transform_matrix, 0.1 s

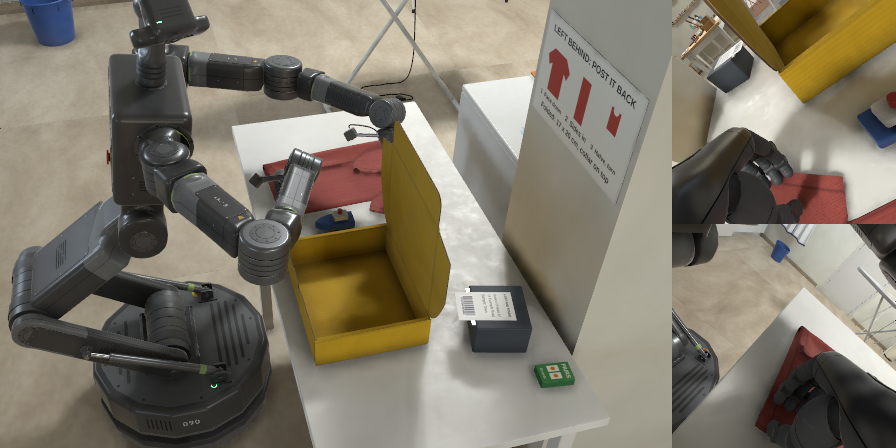R 321 -135 21, -1 3 -100, -7 100 3, 18, tips 15 30 125, 21 63 125, 4 64 125, -13 64 121, -28 66 109. L 581 -193 21, 0 0 -100, -9 100 0, 24, tips 15 -27 124, 21 -66 125, 4 -66 125, -12 -67 121, -28 -69 109. Base. Camera 94 -1519 1187, 19 73 -66, 97 -25 0
right matrix: -0.997 -0.075 -0.009 0.321 -0.075 0.997 0.034 -0.135 0.006 0.034 -0.999 0.021; gripper: 0.018; thumb: 0.015 0.030 0.125; index: 0.021 0.063 0.125; middle: 0.004 0.064 0.125; ring: -0.013 0.064 0.121; little: -0.028 0.066 0.109
left matrix: -0.996 -0.093 -0.001 0.581 -0.093 0.996 0.002 -0.193 0.001 0.002 -1.000 0.021; gripper: 0.024; thumb: 0.015 -0.027 0.124; index: 0.021 -0.066 0.125; middle: 0.004 -0.066 0.125; ring: -0.012 -0.067 0.121; little: -0.028 -0.069 0.109
base: 0.000 0.000 0.000

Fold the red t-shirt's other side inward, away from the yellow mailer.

right matrix: -0.997 -0.075 -0.009 0.321 -0.075 0.997 0.033 -0.135 0.006 0.034 -0.999 0.018; index: 0.021 0.064 0.126; ring: -0.013 0.065 0.121
left matrix: -0.996 -0.093 -0.001 0.581 -0.093 0.996 0.003 -0.192 0.001 0.003 -1.000 0.018; thumb: 0.015 -0.027 0.125; index: 0.021 -0.066 0.126; middle: 0.004 -0.067 0.126
